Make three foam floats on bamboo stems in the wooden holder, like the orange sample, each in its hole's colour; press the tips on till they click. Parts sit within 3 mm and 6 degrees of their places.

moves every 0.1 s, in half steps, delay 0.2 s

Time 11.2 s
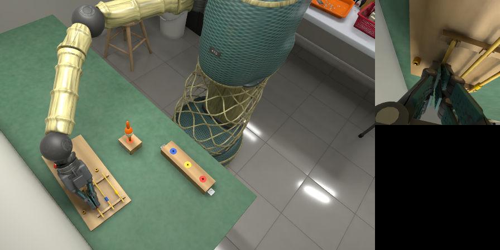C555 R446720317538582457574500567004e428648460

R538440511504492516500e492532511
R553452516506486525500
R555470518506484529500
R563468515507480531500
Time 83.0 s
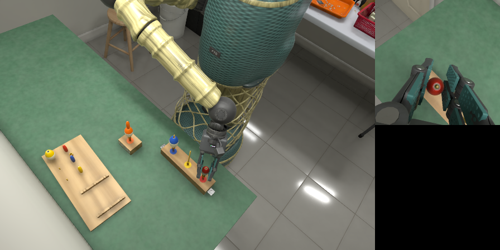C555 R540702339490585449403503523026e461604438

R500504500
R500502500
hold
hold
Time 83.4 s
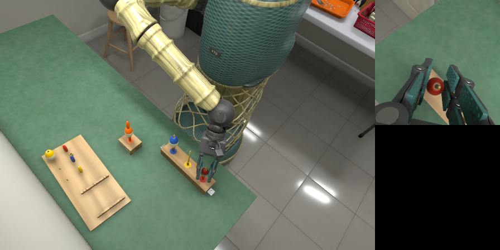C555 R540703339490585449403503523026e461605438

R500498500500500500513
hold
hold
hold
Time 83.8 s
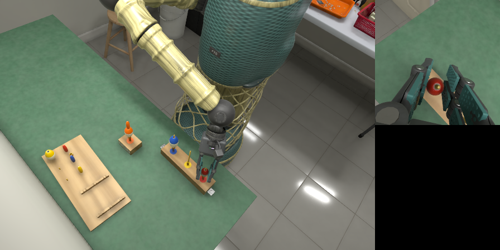C555 R540703339490585449403503523038e461605438

R500498500
R500486500
R500470500
R500448502e496480515
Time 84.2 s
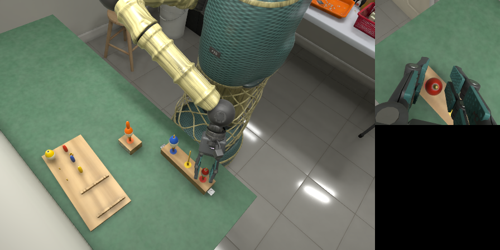C555 R540702339490585449403503523039e461604438

R494434503
R469440507500498500500
R439454511e457480549
R414474517500494500500e438496560
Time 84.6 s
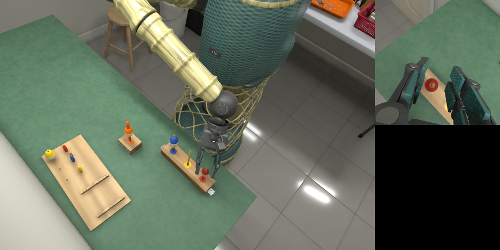C555 R538690340491585449403503523039e459598443

R398488519500492500500e429506567
R394498522500490500500e428512571
R396504521500490502482e432516571
R396508521500490502500e437518568
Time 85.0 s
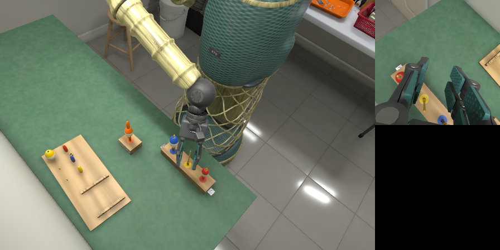C555 R517686344493585448402503517039e444599457

R394510520500490502500e439522570
R394512520500490500500e443526569
R394514522500492500500e448526570
R396514521500492502500e453526566
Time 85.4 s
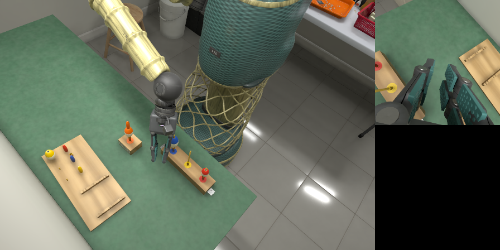C555 R494689348497585448400502510021e431604472

R396516521500490502500e459526563
R396518519500490502500e461530562
R394518520500490502500e462536560
R396518519500492502500e466536558
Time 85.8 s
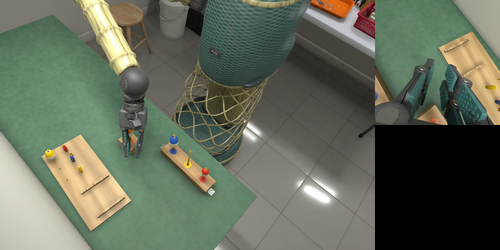C555 R472692353500585448400501503021e421610487

R398520521500492500500e470534555
R396524521500490502500e472536555
R396524519500490502500e475538548
R396526519500492502500e478540544
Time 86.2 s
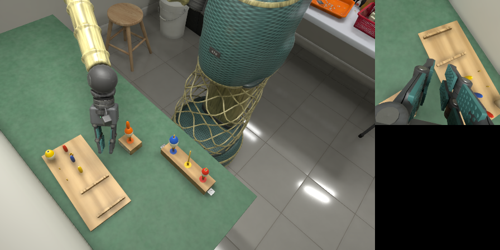C555 R449696358503586448400501495021e414617499

R398524519500492502500e480540543
R400526521500490502500e483542535
R402528518500492500500e485540535
R412530517500494500500e488538528
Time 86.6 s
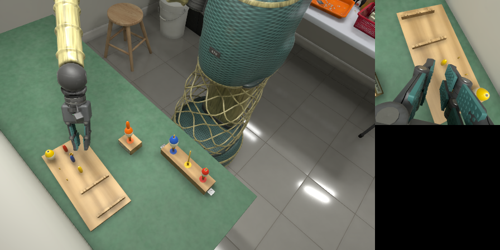C555 R427702362506586449401500488021e410626508

R429530512
R457526508
R482520503500500502500
R496510501
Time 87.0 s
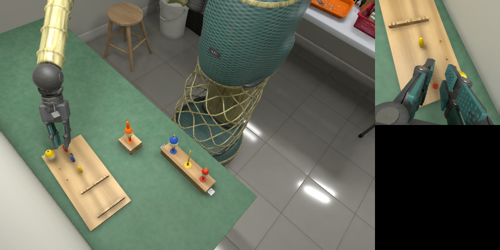C555 R411709366508586449401500485021e408633512

R500502500
hold
hold
hold
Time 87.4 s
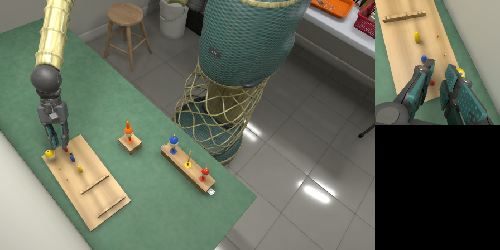C555 R410710366507586450401499485021e408634512

hold
hold
R504500497
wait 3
R500514502
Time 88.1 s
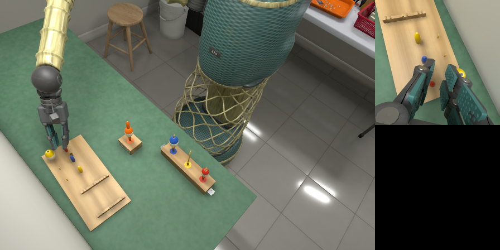C555 R411710365507586450401499485021e408633511

R502528502498500500500
R502540502
R500542502e497524496
R500534500
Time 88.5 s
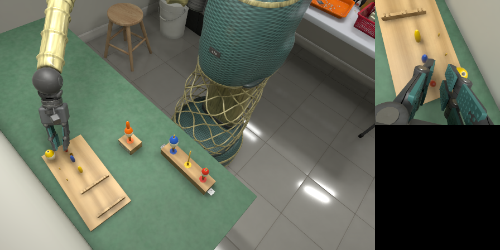C555 R411714366507586449401499485021e408635511

R502524500
R502510500
R502504500
hold
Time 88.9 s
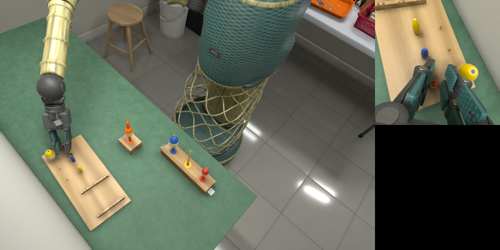C555 R411721366507586449401499485021e408638510

R500500500500500500479
hold
hold
hold
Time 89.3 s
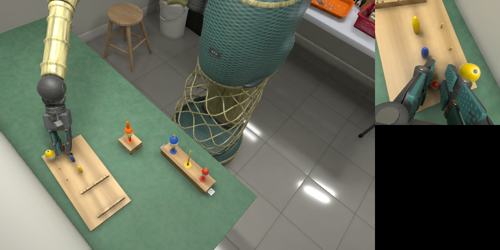C555 R411721366507586449401499485013e408638511

hold
hold
R502486500
R504470499
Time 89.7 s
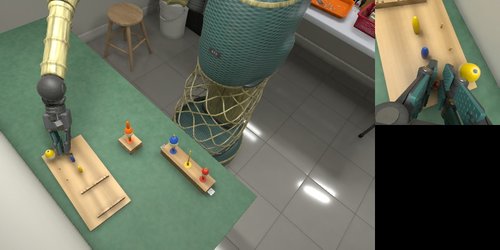C555 R411721366507586449401499485012e408638511

R514452498e501482506
R531440493
R559440487
R583446484
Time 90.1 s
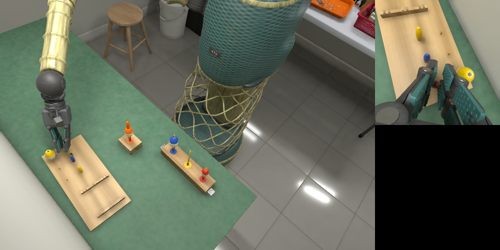C555 R414712365507585449401499485012e408634511

R594454482500502500500e513458476
R596458482e514462472
R598466482500502500500e515464467
R600470481e517466463
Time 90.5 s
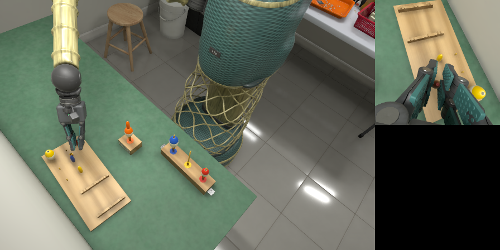C555 R433702361506585448401499486012e411625506

R602472481500502498500e520466459
R602472481500504498500e522466456
R600474481e525466452
R602476481500502500500e529466447
